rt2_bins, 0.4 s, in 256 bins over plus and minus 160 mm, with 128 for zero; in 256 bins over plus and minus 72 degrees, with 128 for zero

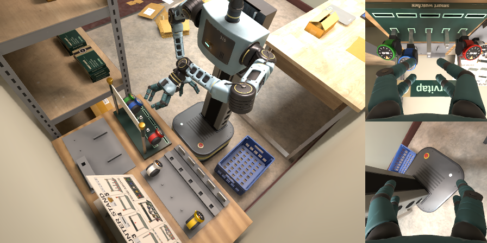R 63 -168 562, 6 61 -79, 63 -64 -45, 112, tips 19 -66 131, 19 66 131, -19 66 131, -19 -66 131. L 515 31 1017, 81 -3 -58, 4 100 1, 39, tips 19 28 131, 19 -28 131, -19 -28 131, -19 28 131. Base. Camera 860 562 1880, -39 -36 -85, -78 62 9

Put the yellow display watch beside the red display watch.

0 128 128 128 128 128 128 0 128 128 128 128 128 128 128 128 128 128 128 128 145 217 114 128 128 129 163 128 128 128 128 128 128 128 128 128 128 128 128 128 128 128
